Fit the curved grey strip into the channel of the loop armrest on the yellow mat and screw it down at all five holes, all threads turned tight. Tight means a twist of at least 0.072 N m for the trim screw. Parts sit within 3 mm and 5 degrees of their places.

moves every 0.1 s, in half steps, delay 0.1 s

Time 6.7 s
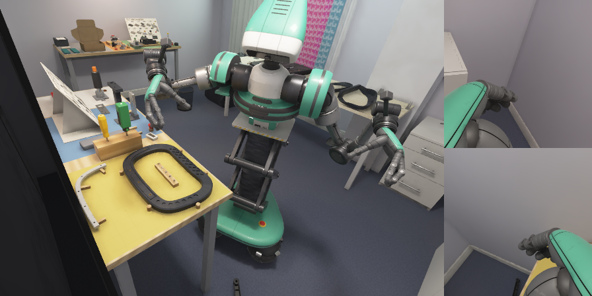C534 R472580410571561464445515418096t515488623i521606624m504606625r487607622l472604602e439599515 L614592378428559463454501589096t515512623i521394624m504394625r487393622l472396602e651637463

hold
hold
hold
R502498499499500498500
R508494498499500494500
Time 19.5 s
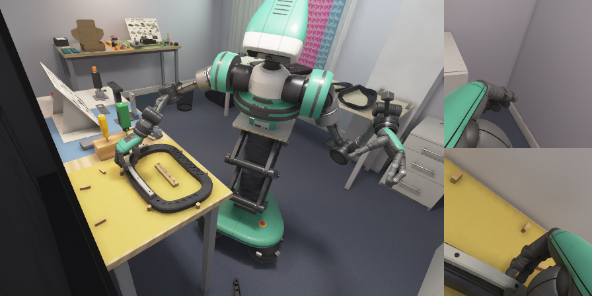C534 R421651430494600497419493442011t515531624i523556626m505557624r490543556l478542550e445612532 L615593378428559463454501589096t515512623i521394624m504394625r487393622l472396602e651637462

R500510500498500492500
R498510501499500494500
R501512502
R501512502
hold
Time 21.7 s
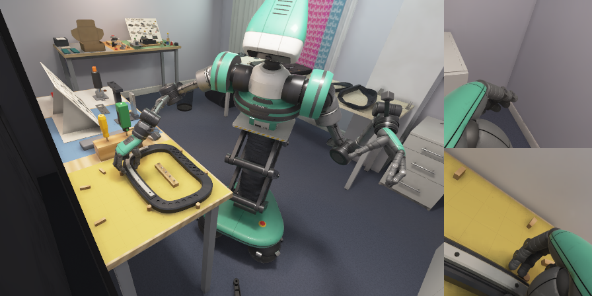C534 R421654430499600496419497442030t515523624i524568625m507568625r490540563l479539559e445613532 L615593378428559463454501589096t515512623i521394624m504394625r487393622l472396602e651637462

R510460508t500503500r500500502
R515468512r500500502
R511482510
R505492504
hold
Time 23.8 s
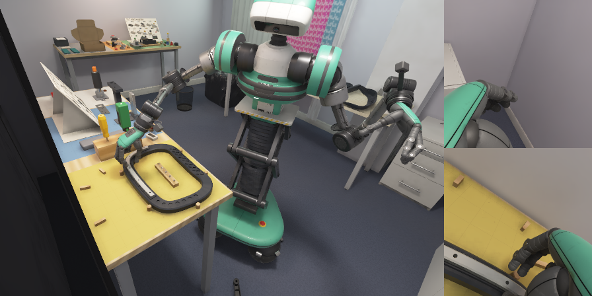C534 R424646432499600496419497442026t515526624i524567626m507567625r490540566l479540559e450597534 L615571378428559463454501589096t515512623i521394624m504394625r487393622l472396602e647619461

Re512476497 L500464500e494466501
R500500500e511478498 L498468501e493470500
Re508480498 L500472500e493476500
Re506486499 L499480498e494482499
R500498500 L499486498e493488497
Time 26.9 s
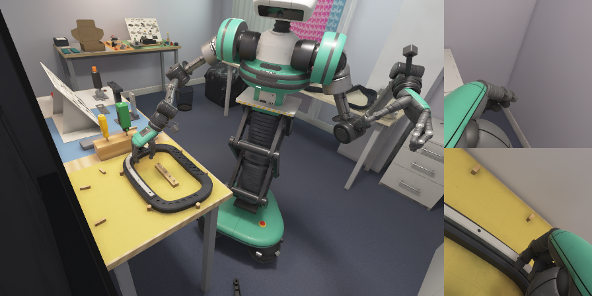C534 R435646438492600505421497439023t515519625i515571626m506543574r490540566l479540559e454590537 L615562378428559463454501589096t515512623i521394624m504394625r487393622l472396602e644609461

R532500513508496505500t500510500i500494500
R532500513508496505500t500504499i500493499m500500499
R531504516508498505500t500501500i500498500m500501500
R530506514508498505500t500501499i500498499
R527514514506498506500t501510497i501491497m500500499r500500499l500500499
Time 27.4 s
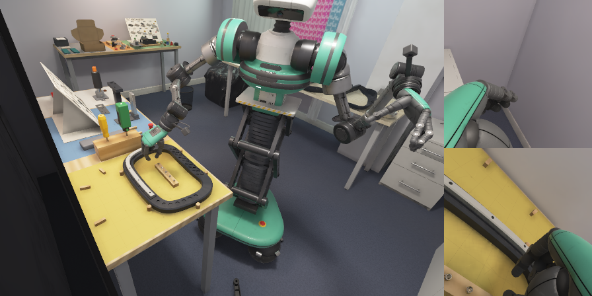C534 R443647443487599511422497437010t515528624i516562625m506544574r490540566l479540559e455591537 L615562378428559463454501589096t515512623i521394624m504394625r487393622l472396602e644609461

R523520511505498504500t500503500i499500500m500499500r500500501l500499501
R516526507504498502500t500504499i500496499m500500499r500500499l500499500
R507530503t500507498i501493498m500500497r500500497l500500498
R503532501t500498501i500504501m500500501r500500501l500501500
R501530502r500500501l500500501
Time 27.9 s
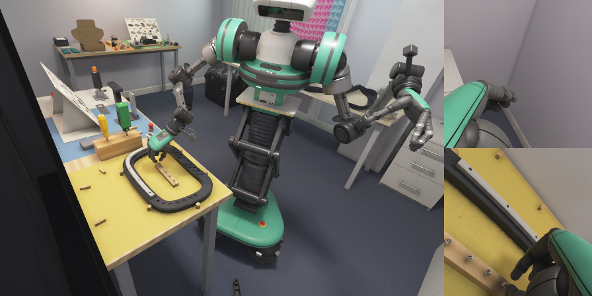C534 R447653445484598514423497436000t516537622i517554623m506544572r490540564l479539558e457593538 L615562378428559463454501589096t515512623i521394624m504394625r487393622l472396602e644609461

R500520500i499508502m500500502
hold
R500500500
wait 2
R500500500t500505500i500497500
R501500502i500496500
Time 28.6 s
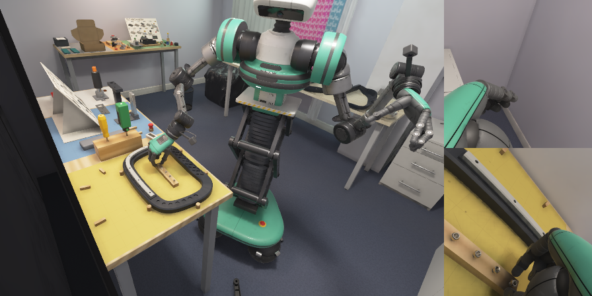C534 R447656445484598514423497436007t515531624i516562625m506543574r490540566l479539560e458595538 L615562378428559463454501589096t515512623i521394624m504394625r487393622l472396602e645609461

Rt500505500
Rt500502500i500499500
Rt501506498i501495498m500500498r500501499l500500499
Rt501506498i501495498m500500497r500500497l501500497
Rt500504499i500497499m500500497
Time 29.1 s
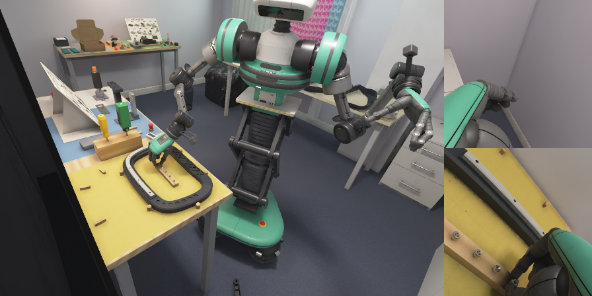C534 R447656445484598514423497436000t515537624i516558625m506543573r490540565l479539559e458595538 L615562378428559463454501589096t515512623i521394624m504394625r487393622l472396602e644609461

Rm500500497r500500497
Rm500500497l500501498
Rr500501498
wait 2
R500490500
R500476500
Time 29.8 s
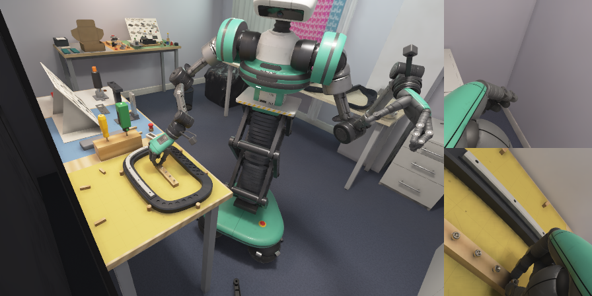C534 R447656445484598514423497436000t515537624i516558625m507544569r490541561l479540555e458595538 L615562378428559463454501589096t515512623i521394624m504394625r487393622l472396602e644609461

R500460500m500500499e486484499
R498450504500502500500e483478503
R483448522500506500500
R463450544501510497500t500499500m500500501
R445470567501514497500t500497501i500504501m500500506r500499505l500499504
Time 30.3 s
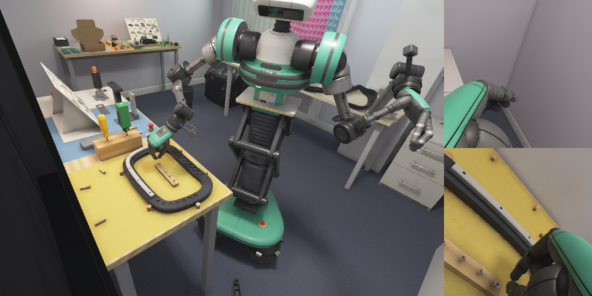C534 R446647446484598514422496437000t515540623i516556624m507544568r490541561l479540555e455591539 L615562378428559463454501589096t515512623i521394624m504394625r487393622l472396602e644609461

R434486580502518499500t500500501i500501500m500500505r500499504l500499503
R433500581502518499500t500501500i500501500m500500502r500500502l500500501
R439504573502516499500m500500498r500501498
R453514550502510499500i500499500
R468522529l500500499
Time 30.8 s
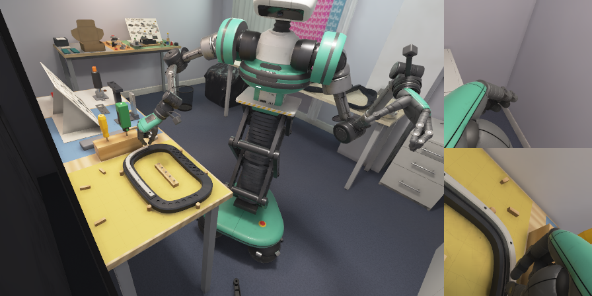C534 R431643465487598516415498448000t515540624i516557624m507544572r490540564l479539557e449575552 L615562378428559463454501589096t515512623i521394624m504394625r487393622l472396602e644609461

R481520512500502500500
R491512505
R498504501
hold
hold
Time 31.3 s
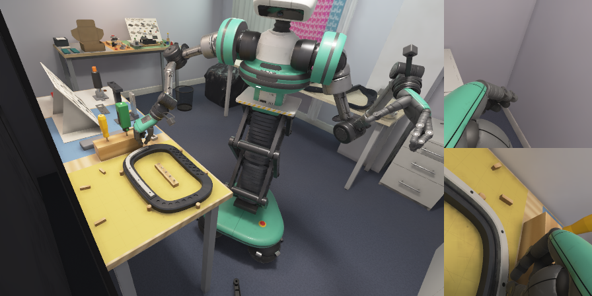C534 R426647469488598517413498450000t515540624i516556624m507543571r491541563l478539557e449573554 L615562378428559463454501589096t515512623i521394624m504394625r487393622l472396602e644609461

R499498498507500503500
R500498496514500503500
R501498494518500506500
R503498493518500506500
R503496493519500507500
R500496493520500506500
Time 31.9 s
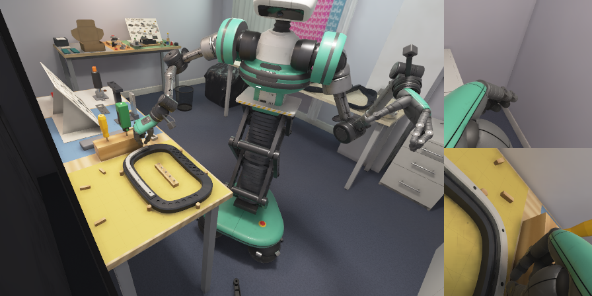C534 R426647468485595527413500450000t515540624i516556624m507543571r491541563l478539557e450578550 L615562378428559463454501589096t515512623i521394624m504394625r487393622l472396602e644609461

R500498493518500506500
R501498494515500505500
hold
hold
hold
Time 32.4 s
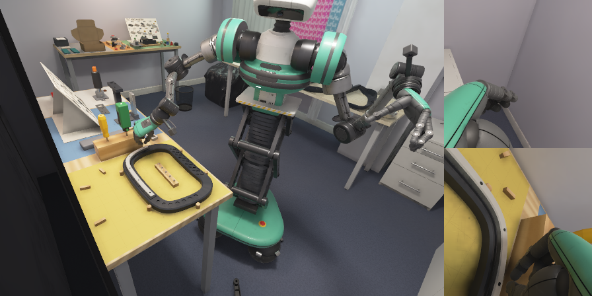C534 R427646467481590540413503450000t515540624i516556624m507543571r491541563l478539557e452584544 L615562378428559463454501589096t515512623i521394624m504394625r487393622l472396602e644609461

R509490492497498499500
R521482477493496497500t500498500i500502500r499500501l501500501
R543486455487490494500t500494501i499505501m500500502r499500502l501500502
R560500437481486493500t500491501i499506501r500499503l500500502e509520480
R572510426478482490500r500500502l500500502
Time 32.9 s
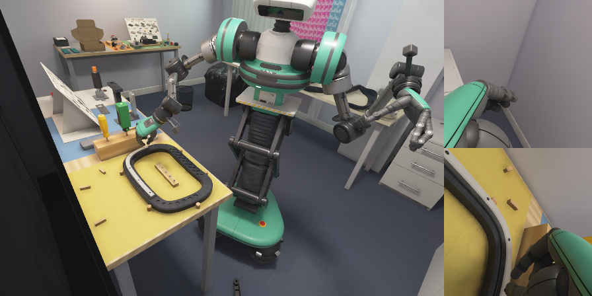C534 R432644461482592533416503446000t515537624i516559625m507543572r490541564l479539558e452585543 L615562378428559463454501589096t515512623i521394624m504394625r487393622l472396602e644609461

R572516426476482491500m499500502r500500502
R558534438480484491500r500500501
R542548458487490494500
R520550479492494495500
R507542493
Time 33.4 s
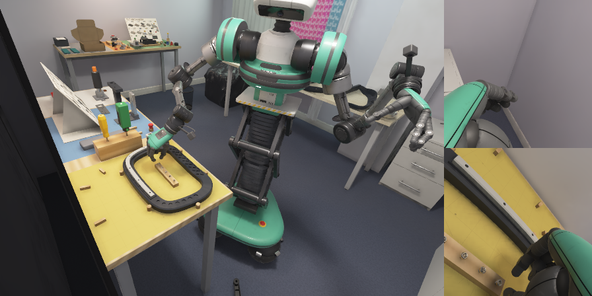C534 R447652445485597517423499436007t515531625i516562625m506543574r490540566l479539559e457593537 L615562378428559463454501589096t515512623i521394624m504394625r487393622l472396602e644609461

R500524500498500501500
hold
hold
hold
R498502501t499506500i500495500
R498504501
